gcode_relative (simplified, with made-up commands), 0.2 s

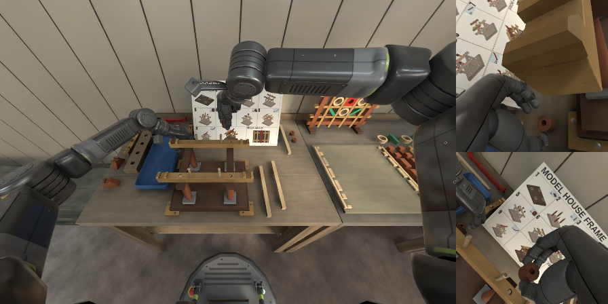R 502 8 1040, 0 0 -100, 97 26 0, 19, tips 15 29 124, 24 63 126, 6 64 125, -10 43 56, -22 42 51. L 583 200 830, 0 0 -100, -50 86 0, 38, tips 15 -20 125, 24 -73 126, 7 -73 126, -10 -41 66, -21 -39 60. Base. Head 0 45. Camera 107 2 1349, 66 0 -75, 0 -100 0

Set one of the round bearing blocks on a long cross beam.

T1 G91 G1 X-6.2 Y11.0 Z-7.9 A0.0 B0.0 C0.0 S4.0
T2 G91 G1 X-0.1 Y0.5 Z-0.1 A0.0 B0.0 C0.0 S37.6
